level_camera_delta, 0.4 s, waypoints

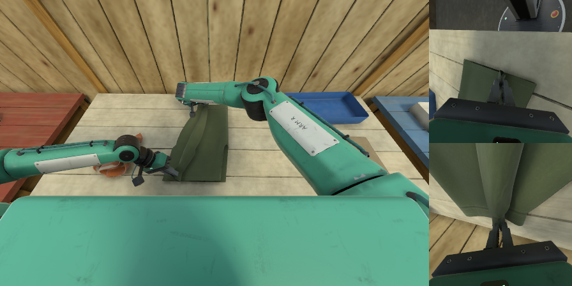R -59 589 642, 37 77 51, -90 43 1, 8. L -169 578 208, 53 84 -11, -84 54 0, 7. Base. Head 0 58. Camera 1437, 0 85 53, 100 0 0

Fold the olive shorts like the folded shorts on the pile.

R497513500501499496501 L493526499500500496501 B500500500 E500500
